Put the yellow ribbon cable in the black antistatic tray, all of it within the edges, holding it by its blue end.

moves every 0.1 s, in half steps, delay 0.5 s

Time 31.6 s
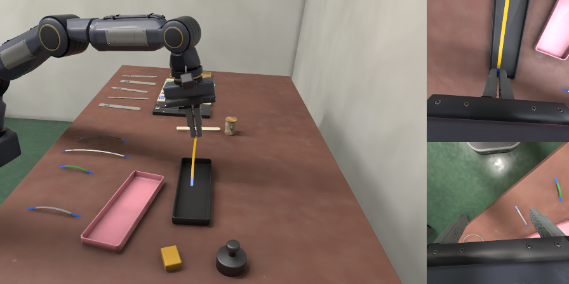C529 R388580394500600500560500580110e309513392 L496601436517598494401517500004e413553467

L496546515502500505500
L498536510
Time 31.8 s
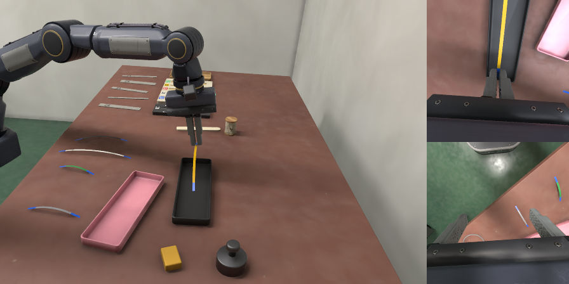C529 R388580394500600500560500580110e309513392 L496608436514599495401514500004e415557466

L496524506501500502500
L495518504
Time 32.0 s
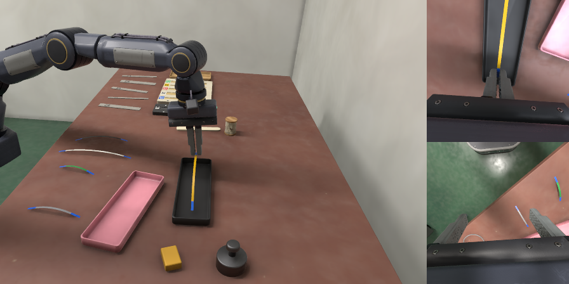C529 R388580394500600500560500580110e309513392 L497616438510599496401510500004e416561466

L496510502
hold
